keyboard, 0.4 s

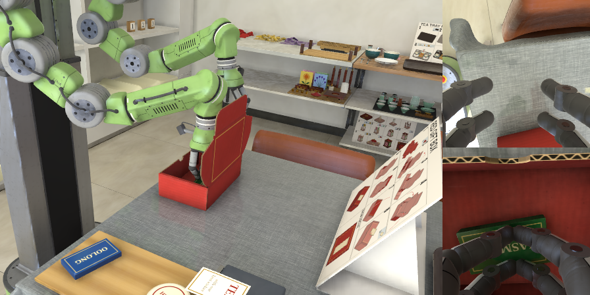R -11 521 930, 1 100 0, 44 -1 90, 0, tips 18 -7 145, 18 3 145, -18 5 146, -18 -6 146. L 60 423 1172, 16 98 -7, 81 -17 -56, 44, tips 18 30 147, 18 -30 147, -18 -30 147, -18 30 147. Base. Camera 551, 3 42 91, 100 -6 0

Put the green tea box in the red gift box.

R> a1 z124 thumb 0 -58 -4 index 0 68 -5 middle 0 67 -3 ring 0 -65 -3
